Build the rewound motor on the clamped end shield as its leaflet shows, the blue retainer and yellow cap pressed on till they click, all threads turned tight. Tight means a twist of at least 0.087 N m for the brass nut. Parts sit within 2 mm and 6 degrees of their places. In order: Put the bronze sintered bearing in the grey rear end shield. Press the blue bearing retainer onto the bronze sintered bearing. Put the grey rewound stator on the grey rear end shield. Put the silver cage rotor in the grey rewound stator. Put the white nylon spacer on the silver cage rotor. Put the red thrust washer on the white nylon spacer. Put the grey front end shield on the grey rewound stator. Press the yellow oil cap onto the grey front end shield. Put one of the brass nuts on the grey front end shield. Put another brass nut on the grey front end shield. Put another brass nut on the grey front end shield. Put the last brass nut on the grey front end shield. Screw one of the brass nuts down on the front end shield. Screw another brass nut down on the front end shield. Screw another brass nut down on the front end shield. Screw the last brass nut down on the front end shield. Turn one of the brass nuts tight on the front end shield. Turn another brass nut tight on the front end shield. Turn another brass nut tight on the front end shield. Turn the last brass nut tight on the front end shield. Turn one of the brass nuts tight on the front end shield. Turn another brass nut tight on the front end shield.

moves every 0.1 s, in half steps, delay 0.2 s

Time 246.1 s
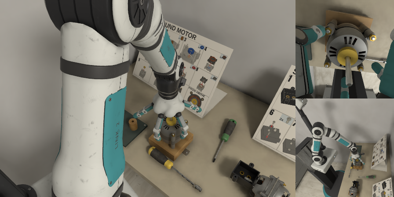C547 R508674381500600500506500400118t500434647i613463629m540555647r460555647l388464630e485533320

R521500501
R526500500
R527498511
R521498519
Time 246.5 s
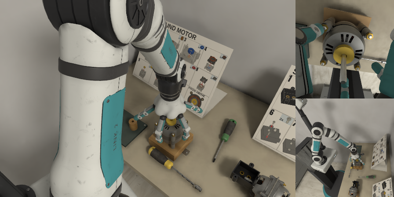C547 R509674380500600500509500400121t500430646i613463629m540555647r460555647l388464630e486533319

R490500513t500508501
R464500501
R472498482t500501500
R496498470
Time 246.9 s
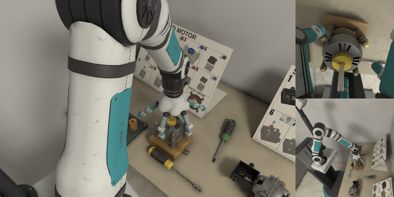C547 R511674384500600500506500400118t500434647i613463629m540555647r460555647l388464630e487534321

R513498484t500499500
R520498499
R523498499
R524498498
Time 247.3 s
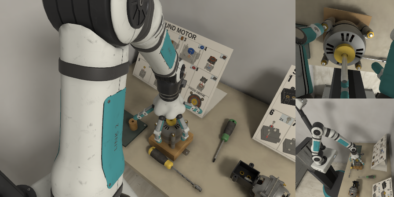C547 R509674380500600500507500400120t500431647i613463629m540555647r460555647l388464630e485533319

R522500508t500507501
R511500517t500510501
R485498513t500508500
R464498501t500505500
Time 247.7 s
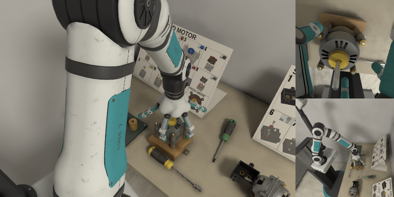C547 R513674382500600500506500400121t500430647i613463629m540555647r460555647l388464630e487533320

R475498482
R497498471t500501500
R512498483
R519498498t500502500
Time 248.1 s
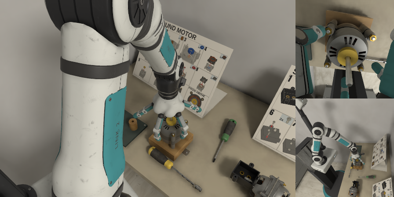C547 R508674381500600500506500400118t500434647i613463629m540555647r460555647l388464630e485533320

R523498499
R526500497
R526500510
R515500519t500510501
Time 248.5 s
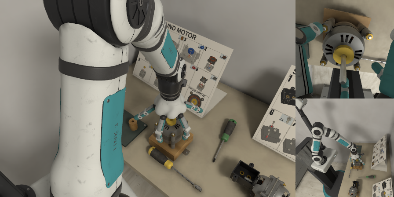C547 R510674381500600501509501400123t500427646i613463629m540555647r460555647l388464630e486533319

R486498511t500509501
R464498501t500505500
R473498483t500503500
R496498470t500502500
